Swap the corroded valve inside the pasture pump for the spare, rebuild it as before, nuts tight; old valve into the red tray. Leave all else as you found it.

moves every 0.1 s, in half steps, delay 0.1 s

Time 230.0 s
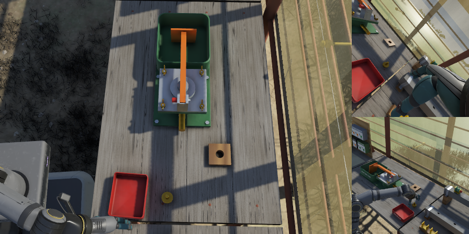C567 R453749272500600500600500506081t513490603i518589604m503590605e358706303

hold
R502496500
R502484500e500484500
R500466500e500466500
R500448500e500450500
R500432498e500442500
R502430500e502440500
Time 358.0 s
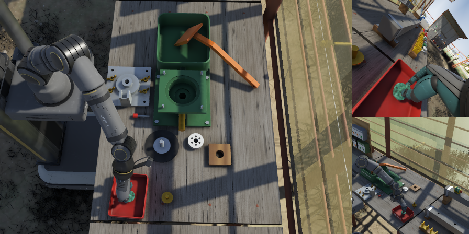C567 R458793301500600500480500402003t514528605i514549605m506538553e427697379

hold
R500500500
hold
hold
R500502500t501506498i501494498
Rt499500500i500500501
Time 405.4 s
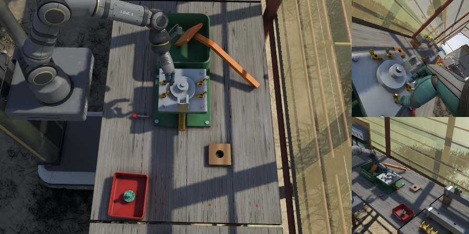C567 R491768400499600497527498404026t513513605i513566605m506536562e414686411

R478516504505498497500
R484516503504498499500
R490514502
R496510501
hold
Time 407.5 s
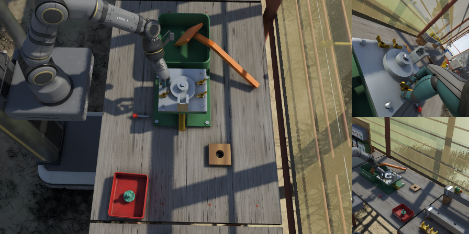C567 R488777401500600500533500406006t512525605i513551606m506536562e414686411

Rt501509497i501491496m500500498
Rt501512496i502489496m500500497
R500498500
R500484502m500500497
R500470510
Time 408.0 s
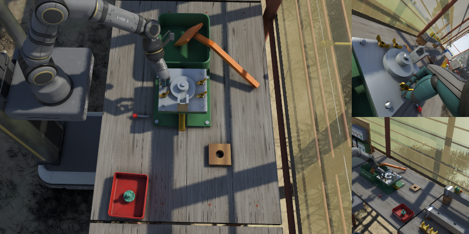C567 R488777401500600500533500406004t512527604i513550605m506537559e414686411

R501466533t502510497m500500497
R500474557
R499490566
R498502558m500500498
R499506537
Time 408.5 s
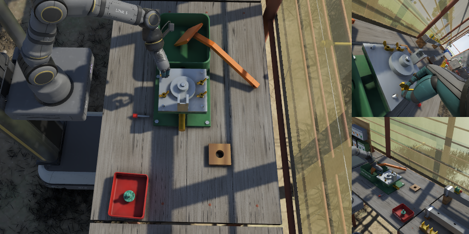C567 R488772409500600500533500406004t513527604i513550606m506537556e412685412

hold
Rm500501498
hold
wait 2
R500502498
R498506498
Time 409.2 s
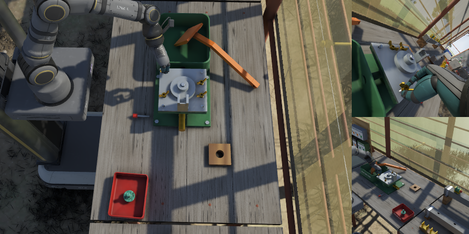C567 R488773412500600500533500406005t513527604i513550606m506538553e413686414

R498510498
R500514500
R500512500
hold
hold
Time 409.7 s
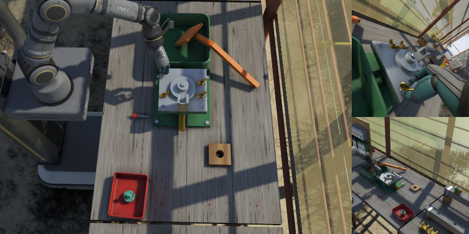C567 R488775412500600500533500406005t513527604i513550606m506538553e414687414

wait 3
R500500498t501505499i501494498
R500502498t500499500i500499500
Ri500501500
Rt500498500i500502500
Rt500498500i500502500
R502496498t500497500i500503500
R502478498t500492500i499509499m500499503
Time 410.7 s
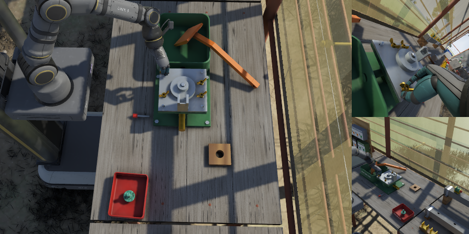C567 R488776412500600500533500406010t513524604i513554606m506538553e414687414

R502460489t500488500i499512499m500500505
R500454459t500492500
R501460424m499500505
R500476392m499499504
R501492377t500499500m500499504
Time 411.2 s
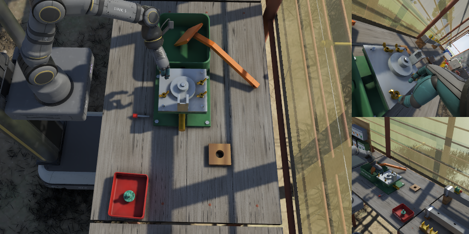C567 R488769404500600501533501406025t512514604i512565605m505537560e410684410

R500506390m500500502
R501514414
R499512447
R500508471
hold
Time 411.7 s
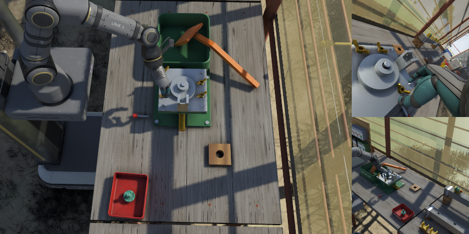C567 R488771389500600501533501406025t512513604i512566605m505537562e410683406

hold
hold
hold
R500510498t500503500i500497500
R502522498t500505500i500495500
R501532496
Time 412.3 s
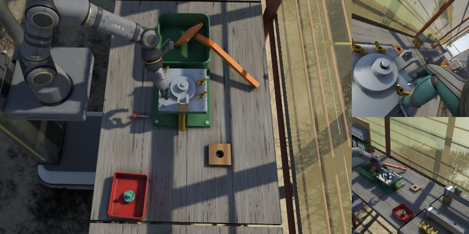C567 R488772388500600500533500406024t512514604i512564605m505537562e410683406

R501536496t500504500i500496500
R500528498500500498500t500504500i500496500
R500516498i500496500
Rt500504500i500496500
Rt500504500i500496500
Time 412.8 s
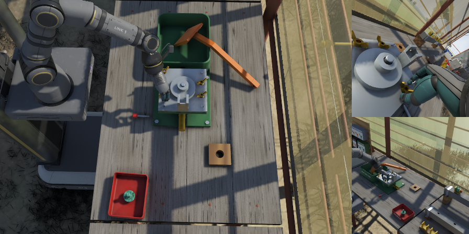C567 R488777388501600500533500406014t513521604i513558605m505537562e413685407

Rt500504500i500496500
Rt500504500i500496500
Rt500504500i500496500
Rt500504500i500496500
Rt500504500i501496500
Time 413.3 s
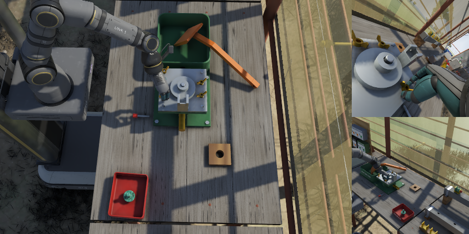C567 R488777388501600500533500406006t513526605i513553605m505537562e413685407

Rt500502499i500498499
Rt501505498i501494498m500500499
R502498498t501510497i501491497m500500497
R501484496t501510497i502491497
R500470490t501510497i502491497m500500497
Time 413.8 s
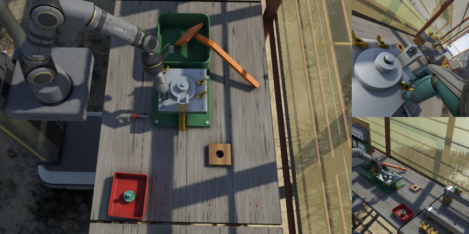C567 R488777388501600500533500406004t513527604i513551605m505537560e412685407

R497468468m500500497
R497474445i501491497
R495490438m500500497
R495500446
R497504464
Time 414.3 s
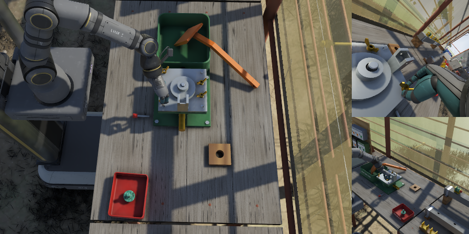C567 R487773381501600500533500406004t513527604i514551605m505537556e410683405

Rm500500498
hold
hold
Rm500501498
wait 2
R500500500
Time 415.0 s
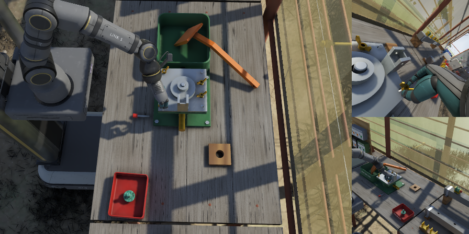C567 R487773377501600500533500406005t513527604i513551605m505538552e410683404

hold
R500504500
R500510500
R500514500
R500514500
R500510500
hold
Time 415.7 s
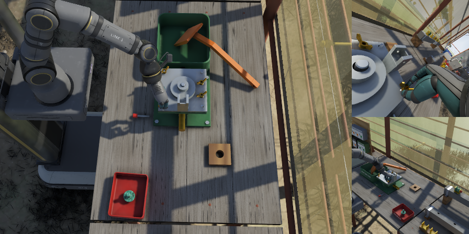C567 R487775378501600500533500406005t513527604i513551605m505538552e411684404

hold
hold
Rt503510497
hold
Rt502507498i501493498
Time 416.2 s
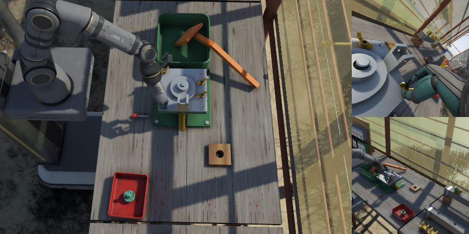C567 R487776378501600500533500406005t513527604i513551605m505538552e411684404

R502502498t500502499i500498499
Rt499500500i500501500
Rt499499500i500501500
Rt500498500i500502500
Rt500498500i500502500
R500496500t500494500i500506500m500500501
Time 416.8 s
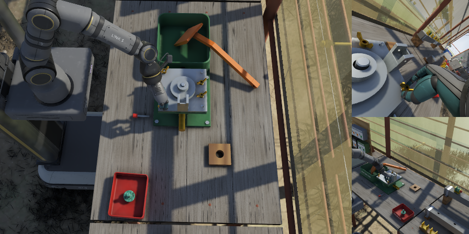C567 R487776378501600500533500406009t512524604i513554605m505538552e412684405

R502476500t501489500i500511500m500499505
R506448501m500500506
R519414504500506500500m500500505
R539392510500510500500t500497500i500503500m500500505
R569396518500516502500m500499504
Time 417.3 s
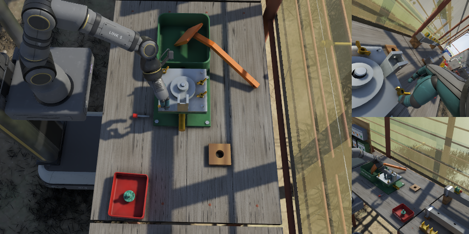C567 R489766378501600500531500405024t513514604i513565605m505537559e409683404

R600416528500518502500
R625454533500518500500
R638492537500518500500m500500501
R630538536500518500500
R613574532500518500500
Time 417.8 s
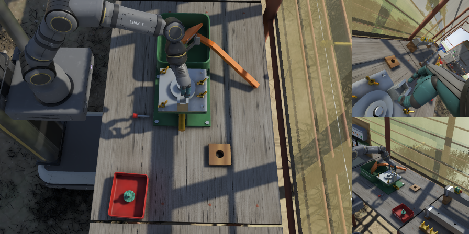C567 R511757384500600500519500402025t513513604i513565605m505537562e427694408

R580588522500514498500
R552582514
R526556507
R513532501
hold
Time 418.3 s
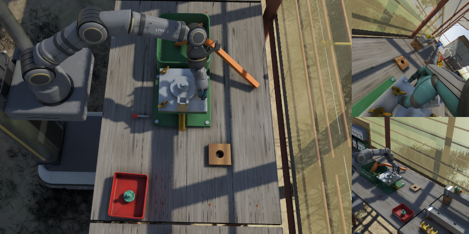C567 R522770387500600500513500401025t513513604i513565605m505537562e439707410

hold
hold
hold
R500506500500494500500t500503500i500498500
R500514500500490500500t500505500i500496500
R500520502500484500500i500496500
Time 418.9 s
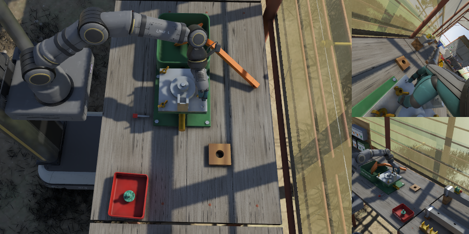C567 R522772387500600500515500401022t513515604i513564605m505537562e439707410

R500524500500482500500t500504500i500496500
R500524502500480500500t500504500i500496500
R500524500500480500500
Rt500504500i500497500
R502510500t500504500i500497500
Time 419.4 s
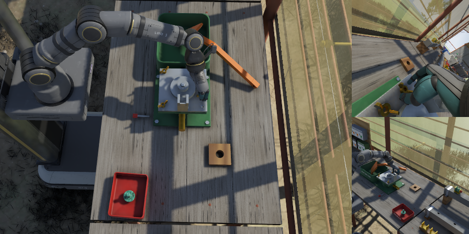C567 R522776387500600499526499403015t513520604i513559605m505537562e438706410

Ri500496500
Rt500504500
Rt500504500i500496500
Ri500496500
Rt500504500
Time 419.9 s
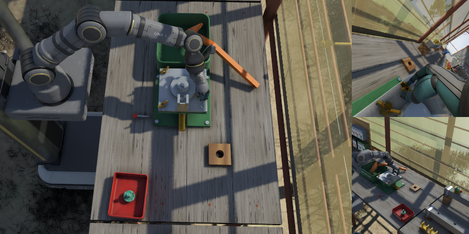C567 R522777388500600499528499404007t513526604i513553605m505537562e437706410

Rt500501500i499500500
Rt500504499i500496499m500500499
R500496498t500508497i501492497m500500497
R499484496t501510497i502490497
R500468488m500500497
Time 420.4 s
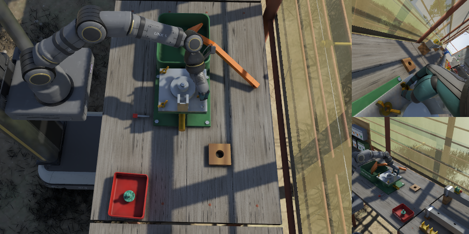C567 R522776387500600499528499404004t513527604i513552605m505537560e437706410

R499466465t501510497i501491497m500500497
R500474441
R499490435m500500497
R500502443
R500506461
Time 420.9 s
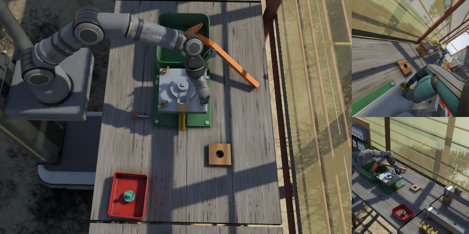C567 R522773379500600500528500404004t513528604i513551605m505537556e437704407

Rm500500498
hold
hold
Rm500501498
hold
hold
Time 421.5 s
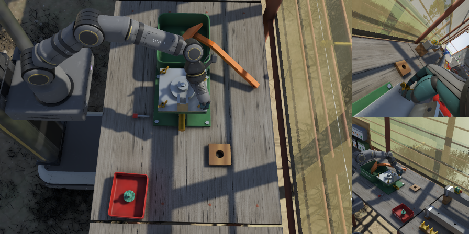C567 R522773376500600499528499404004t513528604i513551605m506538553e437704406

hold
R498500500
R498504500
R498508500
R500512500
R500514500
R500512500
hold
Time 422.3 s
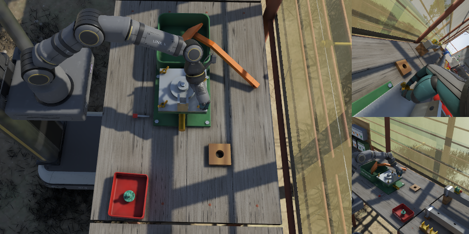C567 R522775377500600499528499404004t513528604i513551605m506538553e437705406

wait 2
R500500498t501508498i501492498
R500502498t500503499i500497499
Rt500499500i500501500
Rt500499500i500501500
Rt500499500i500502500
R500496498t500498500i500502500
R500478500t500495500i500504500
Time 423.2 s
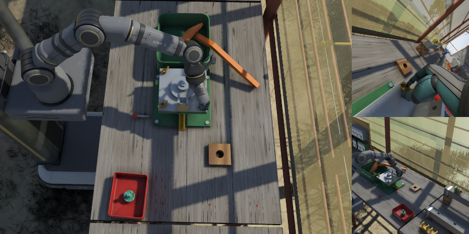C567 R522776377500600499528499404007t513526604i513553605m506538553e437705406

R500458508t500489500i500510500m500499504
R501452536502504500500t500489500i500510500m500500505
R500458571502510500500m500500505
R501476604500514500500i500504500m500500505
R500490620500514500500m500499504
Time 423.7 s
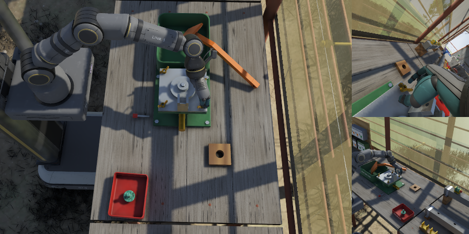C567 R522770381500600500526500404024t513515604i513564605m506537557e436704407

R500506608500514500500m500499504
R499514584
R500514551
R499508525500504502500
hold
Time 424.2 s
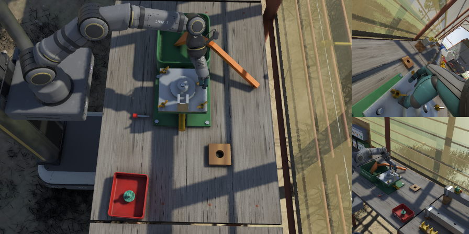C567 R522770399501600500519500402025t512513604i513566605m506536562e438708415

hold
R500500498500500500500
hold
hold
R500506500500494500500t500503500i500498500e498494492
R500510500500488500500t500505500i500495500
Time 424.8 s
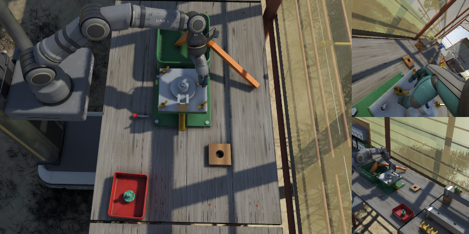C567 R522771401500600500518500402025t512513604i513566605m506536562e438709415

R500516500500482500500
R500518500500480500500t500504500i500496500
R500518498500480500500t500504500i500496500
R502520498500480500500
R502518498500480500500t500504500i500497500
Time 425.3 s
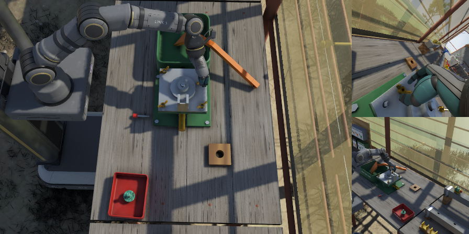C567 R522774401500600500529500404016t513519604i513559605m506536562e437707414

R502518500502482500500t500504500i500497500
R500512500502486500500t500504500i500497500
Rt500504500i500497500
R500502498t500504500i500496500
Rt500504500
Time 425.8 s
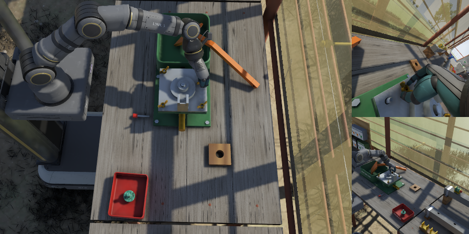C567 R523777401500600500538500408008t513525604i513555605m506536562e436705414

Rt500504500i500496500
Rt500501500i500499500
Rt500504499i500496499m500500499
R500498500t501508497i501492497m500500497
R500484502t501510497i502490497
